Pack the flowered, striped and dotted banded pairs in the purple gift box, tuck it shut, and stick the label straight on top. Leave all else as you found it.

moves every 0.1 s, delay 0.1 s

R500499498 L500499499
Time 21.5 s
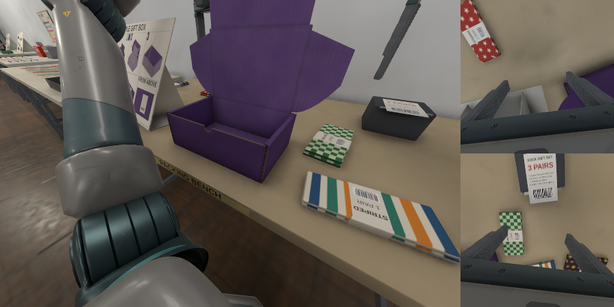C536 R592517331500600500565500424128e577478252 L486515401500600500565500424128e430487352 E549536

E491503
E467510
E434521
L500498498 E401531
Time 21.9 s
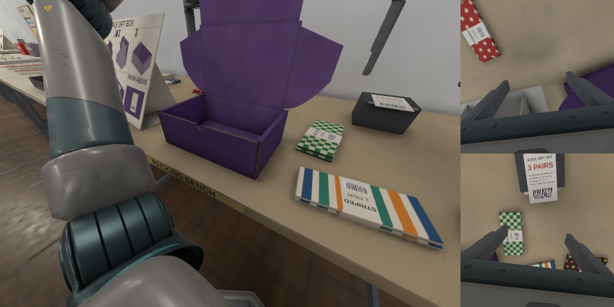C538 R585516338500600500571500429128e575477258 L474514400500600500571500429128e421486347 E545538

E379538
E371541
E379539
E402531
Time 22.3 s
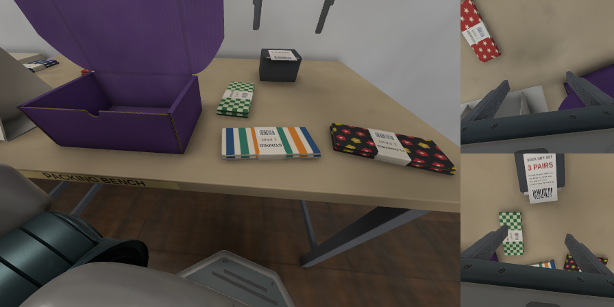C547 R523513367500600500596500472128e552474292 L396511368500600500596500472128e375483296 E516547

E436520
hold
hold
hold
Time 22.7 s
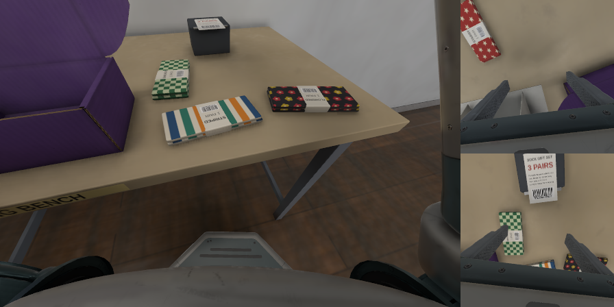C552 R484512369500600500600500499128e533473305 L362510335500600500600500499128e362482260 E500552

hold
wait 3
R501498499 L501497499
R501494499e498497502 L501493499e500495502
R501488499e498490502 L501487499e500489501
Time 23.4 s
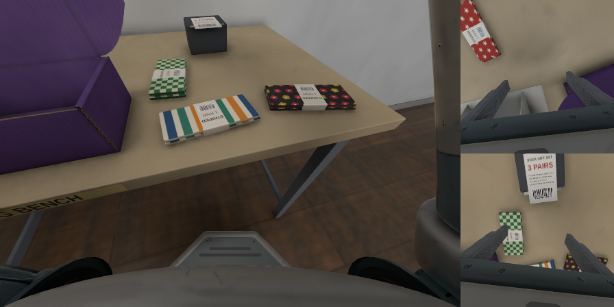C552 R483511369500600500600500500128e533473306 L361509334500600500600500500128e361481259 E500552

R501481499e498483502 L501481499e499482501
R501475498e498478502 L501476499e499477501
R501470498e497476502 L501470499e501473502
R501465499e494477503 L501465499e503470504
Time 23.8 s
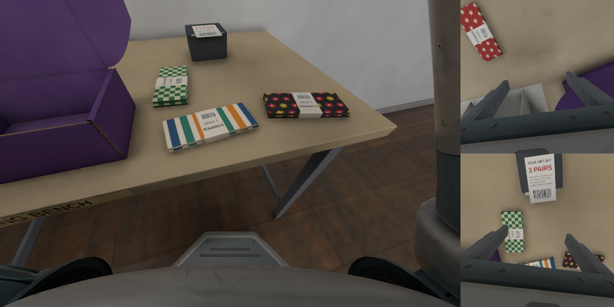C552 R483511369500600500600500500128e533474306 L361509334500600500600500500128e361483259 E500552

R501465499e494476503 L501464499e503470504
R501466499e494476503 L501465499e502470503
R501469499e496474502 L501468499e501471502
R501470499e497474502 L501469498e500471502
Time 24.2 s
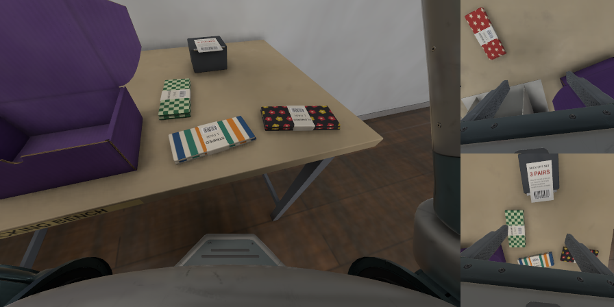C552 R483510369500600500600500500128e532474306 L361508334500600500600500500128e362482260 E500552

R501471498e498473502 L501470498e500471502
R501470498e498474502 L501469499e500471502
R501471498e499473502 L501471499e500472502
R501471499e498474502 L501470499e500472502
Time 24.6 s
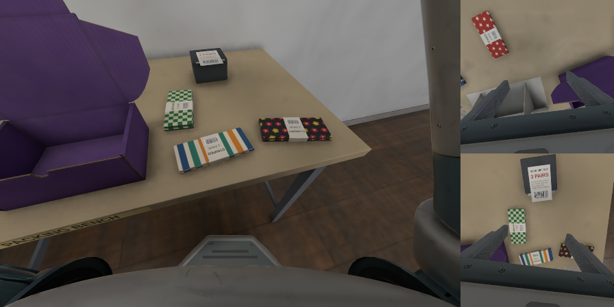C552 R483510369500600500600500500128e532474306 L361508334500600500600500500128e362482260 E500552

R502471499e497474502 L501470499e500472502
R502471499e498474502 L501471499e500472502
R501471498e498474502 L501471499e500472502
R501471498e498474502 L502471499e500472502
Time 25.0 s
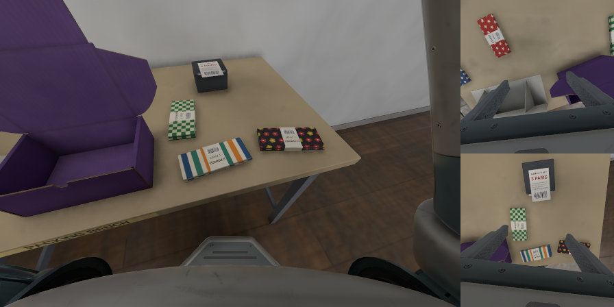C552 R483510369500600500600500500128e532474306 L361508334500600500600500500128e362482259 E500552

R501470499e497475502 L501469499e500472502
R502470499e497474502 L501470498e500472502
R502471499e497474502 L501470498e500472502
R501472498e498474502 L501471498e500472502
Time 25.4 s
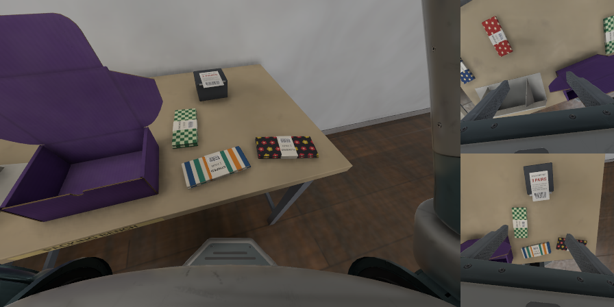C552 R483510369500600500600500500128e532474306 L361508334500600500600500500128e362482259 E500552

R501471498e498474502 L501471499e500472502
R501470498e497474502 L501470499e500472502
R502471499e498474502 L502471499e500472502
R502475499e500473501 L502474499e498474501
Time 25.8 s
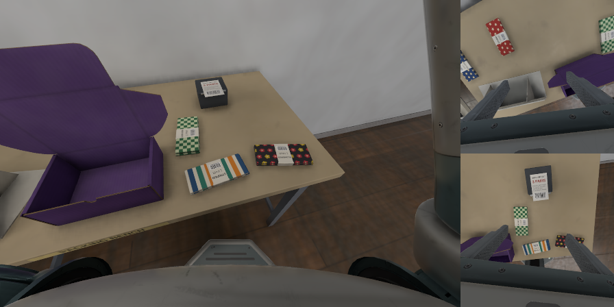C552 R483510369500600500600500500128e532474305 L361508334500600500600500500128e362482259 E500552

R501480499e501476501 L502479499e498478501
R501486498e500484501 L501486499e498485501
L501492499
hold
